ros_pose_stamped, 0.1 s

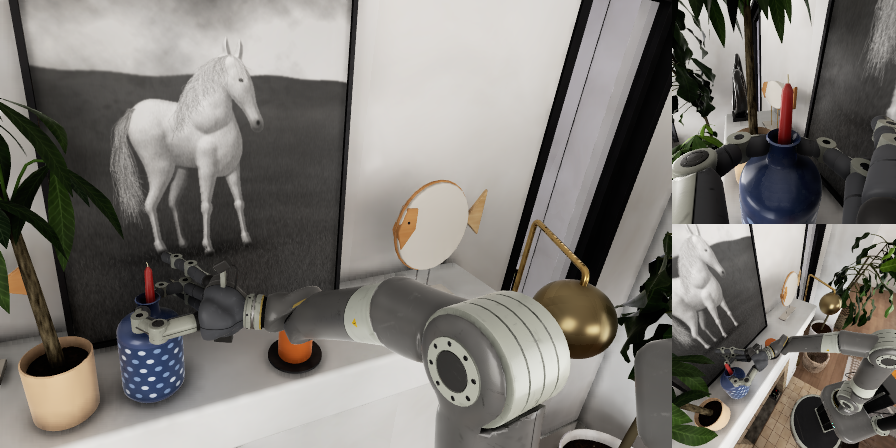R 642 -172 173, 94 34 1, 34 -94 0, 26, tips 0 -27 157, 30 115 165, 0 22 159, -30 117 164. Camera 171 304 598, 27 -88 -38, -94 -32 9
pose: {position: {x: 0.6417, y: -0.1719, z: 0.1731}, orientation: {x: -0.694, y: -0.121, z: -0.699, w: 0.123}}
gripper: {position: 0.0256}
thumb: {thumb_x: 0.0000, thumb_y: -0.0268, thumb_z: 0.1567}
index: {index_x: 0.0303, index_y: 0.1148, index_z: 0.1647}
middle: {middle_x: 0.0000, middle_y: 0.0221, middle_z: 0.1586}
ring: {ring_x: -0.0303, ring_y: 0.1167, ring_z: 0.1639}

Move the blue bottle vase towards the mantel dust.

pose: {position: {x: 0.6412, y: -0.1725, z: 0.1726}, orientation: {x: -0.694, y: -0.121, z: -0.699, w: 0.123}}
gripper: {position: 0.0110}
thumb: {thumb_x: 0.0000, thumb_y: -0.0103, thumb_z: 0.1481}
index: {index_x: 0.0303, index_y: 0.1068, index_z: 0.1697}
middle: {middle_x: 0.0000, middle_y: -0.0041, middle_z: 0.1447}
ring: {ring_x: -0.0303, ring_y: 0.1087, ring_z: 0.1699}
